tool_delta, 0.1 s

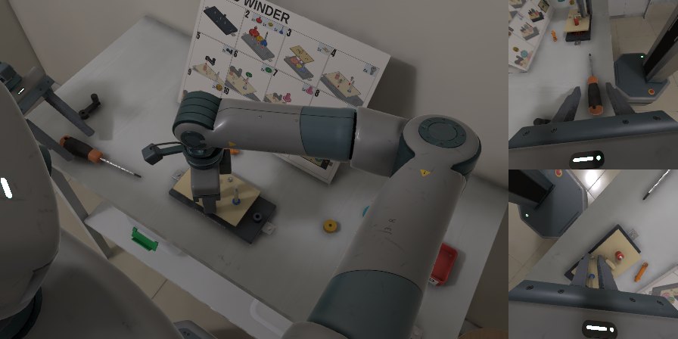R -68 800 425, 0 100 0, -9 0 100, 20. L -364 811 571, 64 71 -29, -42 0 -91, 62. Base. Camera 850, 2 85 53, 100 -3 0

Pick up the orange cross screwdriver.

R495497477500500500500 L487500513500500500500 B500500500
